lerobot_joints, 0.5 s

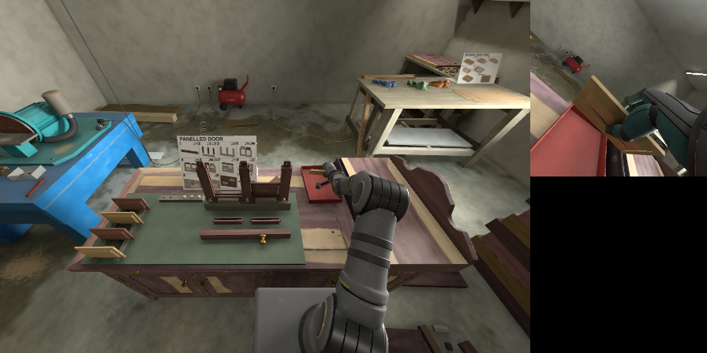R joints 23 51 8 88 -25 -27 12, 680 -134 174, 51 -3 -86, 86 -6 51, 11, tips 14 28 105, 18 52 103, 3 52 102. Torso joints 581. Base. Head 0 45. Camera 22 159 806, 71 0 -71, 0 -100 0
{"j1.pos": 23.3, "j2.pos": 50.7, "j3.pos": 7.8, "j4.pos": 88.3, "j5.pos": -25.5, "j6.pos": -26.6, "j7.pos": 12.4, "grip.pos": 14, "thumb_x.pos": 13.8, "thumb_y.pos": 28.5, "thumb_z.pos": 104.5, "index_x.pos": 18.4, "index_y.pos": 52.3, "index_z.pos": 102.8, "middle_x.pos": 2.8, "middle_y.pos": 51.8, "middle_z.pos": 101.9, "t1.pos": 581.4, "forward.pos": 0.0, "left.pos": 0.0, "turn_left.pos": 0.0, "pan.pos": 0.1, "tilt.pos": 45.0}

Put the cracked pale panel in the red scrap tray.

{"j1.pos": 28.1, "j2.pos": 80.0, "j3.pos": 12.8, "j4.pos": 53.9, "j5.pos": -53.9, "j6.pos": -30.3, "j7.pos": 27.0, "grip.pos": 0, "thumb_x.pos": 14.3, "thumb_y.pos": 42.9, "thumb_z.pos": 99.7, "index_x.pos": 17.9, "index_y.pos": 45.2, "index_z.pos": 100.3, "middle_x.pos": 3.5, "middle_y.pos": 46.6, "middle_z.pos": 99.0, "t1.pos": 581.5, "forward.pos": 0.0, "left.pos": 0.0, "turn_left.pos": 0.0, "pan.pos": 0.1, "tilt.pos": 45.0}
